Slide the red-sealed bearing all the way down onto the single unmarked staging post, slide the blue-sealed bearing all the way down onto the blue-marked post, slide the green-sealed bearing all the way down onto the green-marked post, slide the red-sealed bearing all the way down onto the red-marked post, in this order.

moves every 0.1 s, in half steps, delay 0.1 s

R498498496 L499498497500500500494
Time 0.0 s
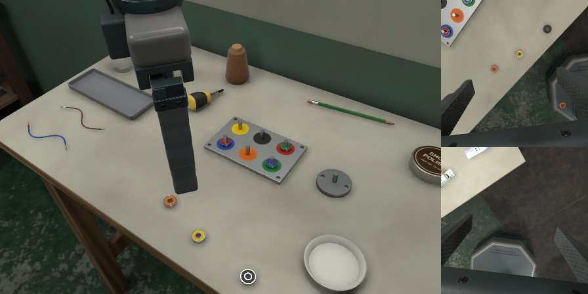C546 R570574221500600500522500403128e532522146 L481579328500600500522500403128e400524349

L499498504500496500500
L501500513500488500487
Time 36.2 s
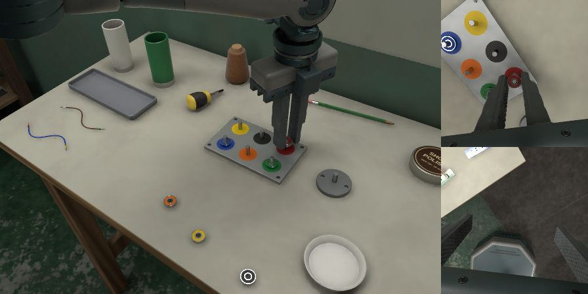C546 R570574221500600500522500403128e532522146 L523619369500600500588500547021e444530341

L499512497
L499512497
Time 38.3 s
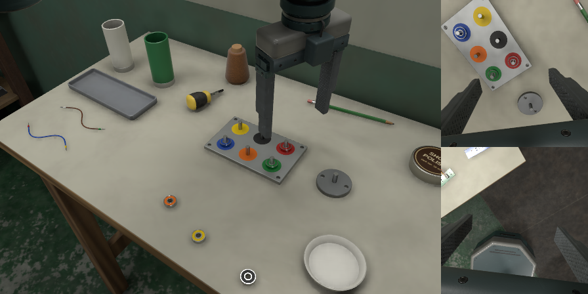C546 R570574221500600500522500403128e532522146 L525602365500600500588500547117e443524340

L518448459
L511468473
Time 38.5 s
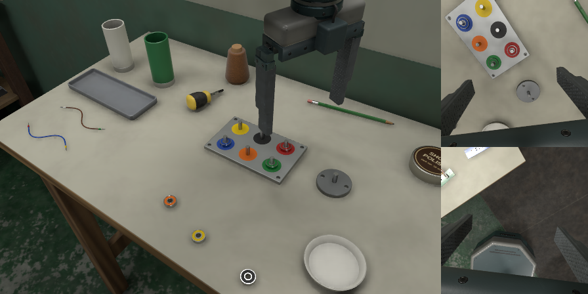C546 R570574221500600500522500403128e532522146 L527597362500600500588500547128e444520340

hold
hold
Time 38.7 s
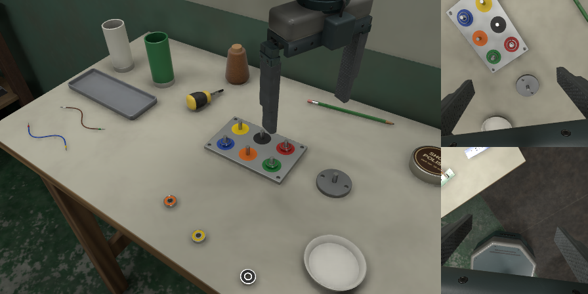C546 R570574221500600500522500403128e532522146 L528595360500600500588500547128e444519339

hold
hold
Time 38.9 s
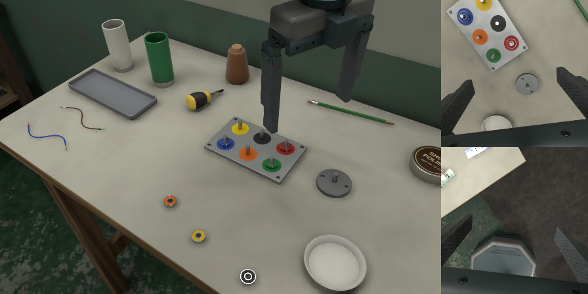C546 R570574221500600500522500403128e532522146 L528594359500600500588500547128e444519339

hold
hold
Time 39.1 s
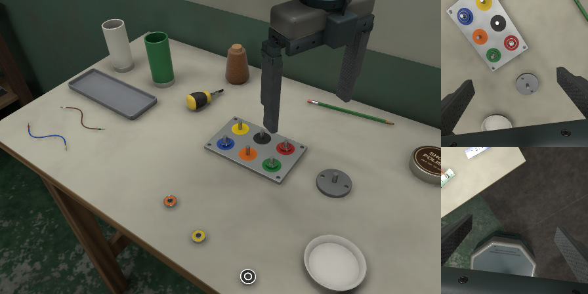C546 R570574221500600500522500403128e532522146 L528594359500600500588500547128e444519339

hold
hold
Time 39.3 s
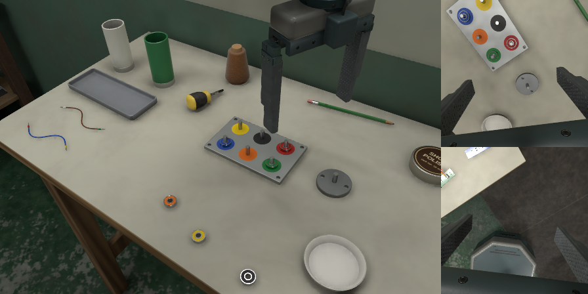C546 R570574221500600500522500403128e532522146 L528594359500600500588500547128e444519339

hold
hold
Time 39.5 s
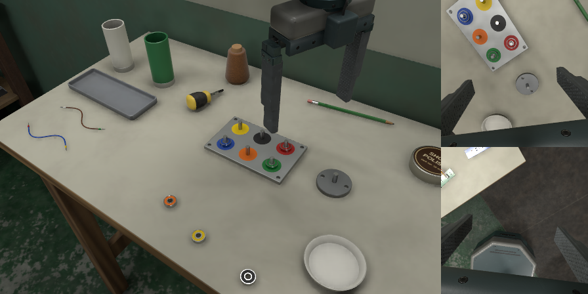C546 R570574221500600500522500403128e532522146 L528594359500600500588500547128e444519339

done
